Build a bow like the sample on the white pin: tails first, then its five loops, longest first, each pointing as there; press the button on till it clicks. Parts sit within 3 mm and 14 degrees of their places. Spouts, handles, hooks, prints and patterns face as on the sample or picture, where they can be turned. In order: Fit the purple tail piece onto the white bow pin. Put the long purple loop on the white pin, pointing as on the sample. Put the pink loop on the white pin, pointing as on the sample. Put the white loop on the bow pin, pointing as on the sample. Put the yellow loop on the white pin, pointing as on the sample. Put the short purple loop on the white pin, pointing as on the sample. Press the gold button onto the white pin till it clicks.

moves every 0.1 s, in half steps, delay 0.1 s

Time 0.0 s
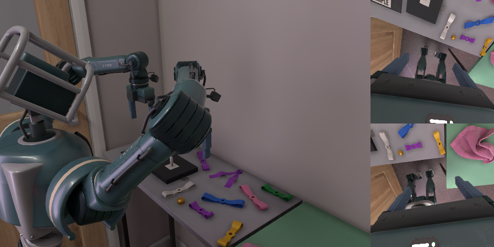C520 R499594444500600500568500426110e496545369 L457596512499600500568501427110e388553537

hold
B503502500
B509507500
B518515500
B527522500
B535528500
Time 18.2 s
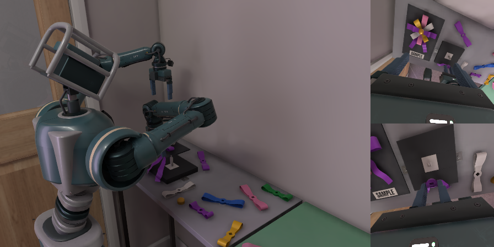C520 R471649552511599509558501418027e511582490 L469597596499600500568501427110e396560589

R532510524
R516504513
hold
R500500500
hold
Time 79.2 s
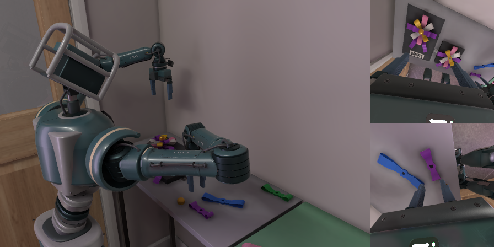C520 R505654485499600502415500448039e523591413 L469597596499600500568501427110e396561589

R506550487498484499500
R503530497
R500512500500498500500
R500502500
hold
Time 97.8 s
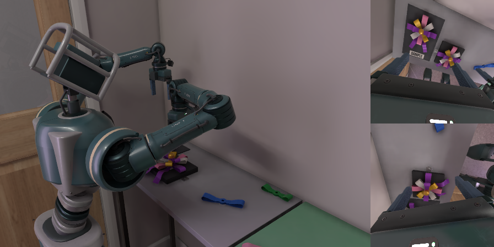C520 R492624533499600501443501418110e522573464 L469597596499600500568501427110e396561589

hold
hold
hold
hold
hold
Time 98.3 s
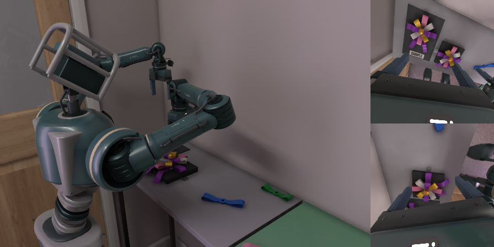C520 R492624533499600502443501418110e522573464 L469597596499600500568501427110e396561589

done
